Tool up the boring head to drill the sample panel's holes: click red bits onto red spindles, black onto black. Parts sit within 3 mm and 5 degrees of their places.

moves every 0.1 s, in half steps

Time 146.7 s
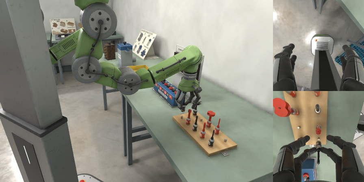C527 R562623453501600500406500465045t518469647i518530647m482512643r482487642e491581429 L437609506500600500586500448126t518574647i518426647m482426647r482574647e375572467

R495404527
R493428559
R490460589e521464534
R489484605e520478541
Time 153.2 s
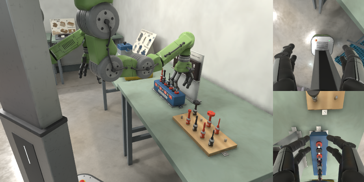C527 R565618493500600501406500465045t518469647i518530647m482531647r482469647e505572450 L437609506500600500586500448126t518574647i518426647m482426647r482574647e375572467

R543500397
R544500398
R542500399
R542500399
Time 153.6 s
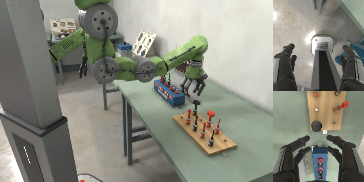C527 R575618472500600501406500465045t518469647i518530647m482531647r482469647e506572440 L437609506500600500586500448126t518574647i518426647m482426647r482574647e375572467

R541502398
R542500399
R542500399
R541500402
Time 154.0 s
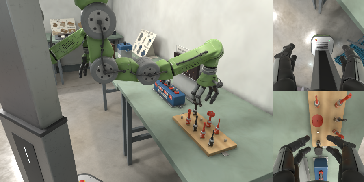C527 R584619450499600501406500465045t518469647i518530647m482531647r482469647e510571433 L437609506500600500586500448126t518574647i518426647m482426647r482574647e375572467

R535500412
R529498426
R520498446
R515498462
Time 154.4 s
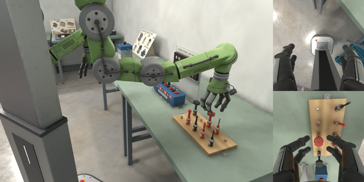C527 R589619437499600501406499465045t518469647i518530647m482531647r482469647e514570427 L437609506500600500586500448126t518574647i518426647m482426647r482574647e375572467

R506498479
R499498494
hold
hold
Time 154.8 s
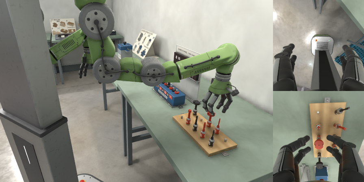C527 R590619434500600500406500465045t518469647i518530647m482531647r482469647e515570426 L437609506500600500586500448126t518574647i518426647m482426647r482574647e375572467

hold
hold
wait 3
R496512500
R496528500
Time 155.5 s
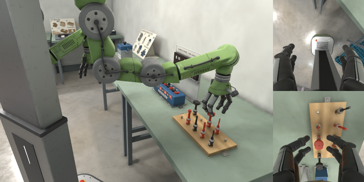C527 R590621435499600500406500465045t518469647i518530647m482531647r482469647e515570426 L437609506500600500586500448126t518574647i518426647m482426647r482574647e375572467

R496544502
R496550502
R496552500
R497546499
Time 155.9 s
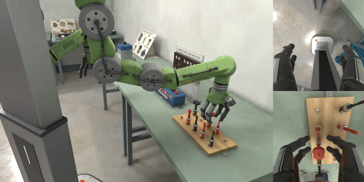C527 R590632435499600500406499465045t518469647i518530647m482531647r482469647e514575426 L437609506500600500586500448126t518574647i518426647m482426647r482574647e375572467

R497532499
R496522500
R497510499
hold
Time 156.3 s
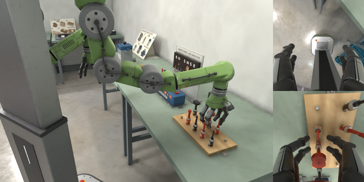C527 R590636435500600500406500465045t518469647i518530647m482531647r482469647e514578426 L437609506500600500586500448126t518574647i518426647m482426647r482574647e375572467

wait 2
Rm500492501r500509501
Rm500484496r500516496
Rm500484496r500516496
Rm500485495r500515495
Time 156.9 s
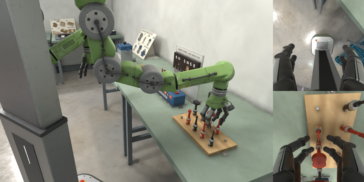C527 R590636435500600500406500465045t518469647i518530647m482518644r482482644e514578426 L437609506500600500586500448126t518574647i518426647m482426647r482574647e375572467

Rm500485494r500515494
Rm500486493r500514493
Rm500486493r500514493
Rm500486493r500514493
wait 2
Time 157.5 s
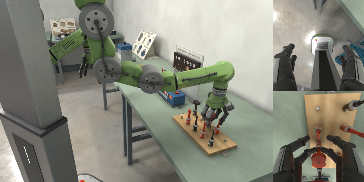C527 R590636435500600500406500465045t518469647i518530647m482513642r482488642e514578426 L437609506500600500586500448126t518574647i518426647m482426647r482574647e375572467

R497482499
R497464499
R497442499
R496426500
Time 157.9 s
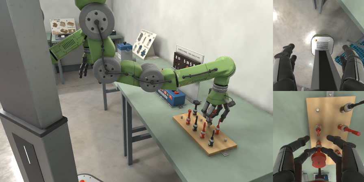C527 R590630435500600500406500465045t518469647i518530647m482513642r482488642e514575426 L437609506500600500586500448126t518574647i518426647m482426647r482574647e375572467

R495410507
R489406519
R478424546
R464452573e485472528 Le500502500
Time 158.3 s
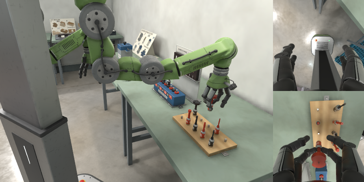C527 R588612439501600500406501465045t518469647i518530647m482513642r482488642e513568428 L437609506500600500586500448126t518574647i518426647m482426647r482574647e375572467

R457476590
R455490595
R455500595
R457500594
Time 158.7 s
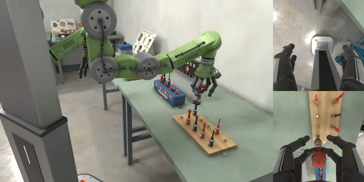C527 R580610459500600500406500465045t518469647i518530647m482513642r482488642e509567435 L437610506500600500586500448126t518574647i518426647m482426647r482574647e375572467

R456500593
R455498595
R455498595
R455498595
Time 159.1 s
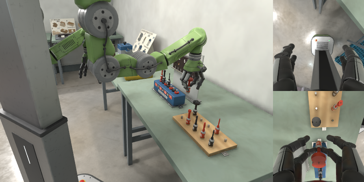C527 R571610480500600499406500465045t518469647i518530647m482513642r482488642e506568443 L437609506500600500586500448126t518574647i518426647m482426647r482574647e375572467

R455500595
R455500595
R456500593
R458502587
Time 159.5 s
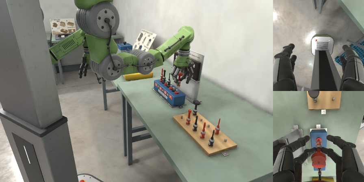C527 R562611500500600499406500465045t518469647i518530647m482513642r482488642e505568453 L437609506500600500586500448126t518574647i518426647m482426647r482574647e375572467

R464506573
R473510558
R482512540
R488508526
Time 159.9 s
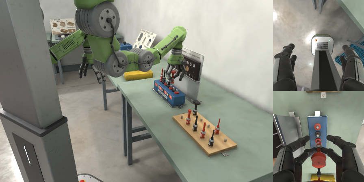C527 R557614514500600499406499465045t518469647i518530647m482513642r482488642e505568460 L437609506500600500586500448126t518574647i518426647m482426647r482574647e375572467

R494502510
hold
hold
R499498498
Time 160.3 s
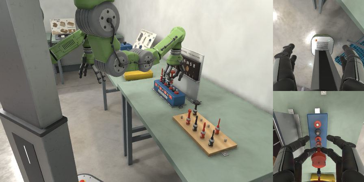C527 R556614515500600500406500465045t518469647i518530647m482513642r482488642e505569460 L437609506500600500586500448126t518574647i518426647m482426647r482574647e375572467

hold
hold
R499504498
R500510500
